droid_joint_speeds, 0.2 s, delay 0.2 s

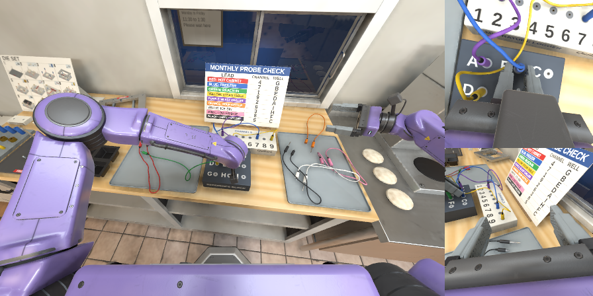R joints 130 83 42 82 11 -71 96, 566 -414 224, 52 81 -28, 85 -46 25, 94. L joints 112 11 63 108 -93 -75 121, 502 -38 83, 58 -6 -82, -10 -99 0, 21. Torso joints 826. Base. Head 0 52. Camera 126 -1 596, 62 0 -78, 0 -100 0

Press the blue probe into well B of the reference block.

[0.01, 0.01, 0.00, 0.01, -0.01, 0.00, 0.00, 0.00, 0.17, 0.05, 0.06, 0.18, 0.16, -0.08, 0.07, 0.78, 0.000, 0.000, 0.000, 0.00, 0.00, 0.00]
